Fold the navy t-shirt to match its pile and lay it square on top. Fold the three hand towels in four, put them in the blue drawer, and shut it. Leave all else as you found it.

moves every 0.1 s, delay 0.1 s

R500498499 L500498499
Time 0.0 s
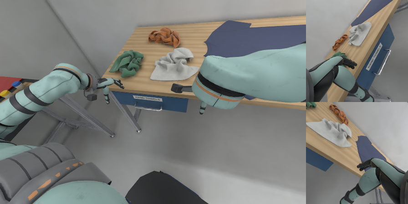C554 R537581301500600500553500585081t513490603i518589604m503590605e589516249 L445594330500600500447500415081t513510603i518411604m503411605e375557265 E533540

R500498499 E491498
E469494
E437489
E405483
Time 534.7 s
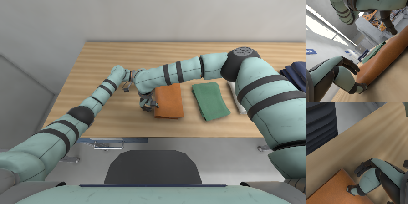C561 R504629311561579500421561500035t513515604i518563605m504563605e564555306 L506629349563578501422563499035t512485604i518437605m504437605e437599285 E500553

R500479499501505513500 L471481494499491508500
R506476498501505514500 L474478491499490507500
R508474498501505514500 L477477488498490506500
R508473498501505513500 L478476486498490506500
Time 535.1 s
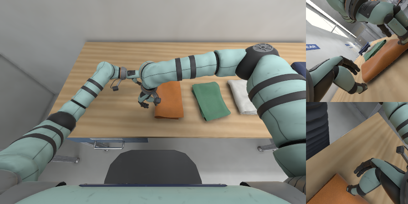C561 R503620311544590498411544507035t513515604i518563605m504563605e573553305 L493621347553584507417554488035t512485604i518437605m504437605e420599279 E500553

R509474498501505512500 L477477485499490507500
R510475498501506513500 L476480484499489507500
R511477499501506514500 L475484483498488506500
R513480500502508512500 L474488483497487505500
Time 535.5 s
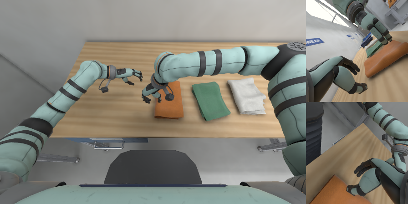C561 R506609311525597497404525515035t513515604i518563605m504563605e588550302 L482612340542590514415544472035t512485604i518437605m504437605e404595272 E500553

R515483500503511509500 L474491484497485504500
R517484502504512508500 L474492483496484504500
R520484504504511508500 L474494482496484504500
R525485506504511508500 L474494481496483503500
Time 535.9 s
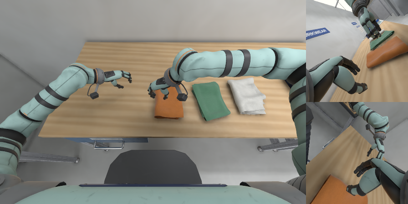C561 R512602312510600500406510532035t513515604i518563605m504563605e601549297 L470609333532593518421537450035t512485604i518437605m504437605e391589263 E500553

R528487507504512508500 L474494481496483503500
R530488509504512508500 L474495481496484504500
R532488510504511507500 L474496480496484504500
R532489510504510507500 L475496480496485504500
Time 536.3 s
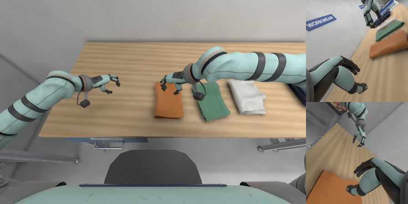C561 R524596316498600505412495548035t513515604i518563605m504563605e615547286 L457607325522595520435530430035t512485604i518437605m504437605e382584251 E500553

R532491511504510507500 L476497480496486503500
R533492512503510506500 L477497481497486503500
R533493511503509506500 L478498482497487504500
R533494511504509506500 L478498481497487503500
